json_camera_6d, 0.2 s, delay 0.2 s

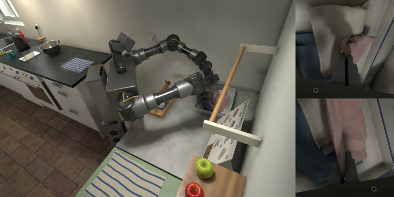R 479 32 1334, 69 51 52, 66 -13 -74, 4. L 526 -63 1393, 44 86 24, 66 -13 -74, 3. Base. Camera 1026, -14 -74 -66
{"right": {"position": [0.479, 0.032, 1.334], "rotation": [0.306, -0.853, 0.423, 0.657, -0.133, -0.742], "gripper": 0.004}, "left": {"position": [0.526, -0.063, 1.393], "rotation": [0.611, -0.487, 0.624, 0.656, -0.129, -0.744], "gripper": 0.003}, "base": [0.000, 0.000, 0.000]}

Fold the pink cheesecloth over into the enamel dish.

{"right": {"position": [0.477, 0.034, 1.335], "rotation": [0.305, -0.853, 0.424, 0.658, -0.134, -0.741], "gripper": 0.003}, "left": {"position": [0.525, -0.063, 1.396], "rotation": [0.608, -0.487, 0.628, 0.660, -0.129, -0.740], "gripper": 0.003}, "base": [0.000, 0.000, 0.000]}
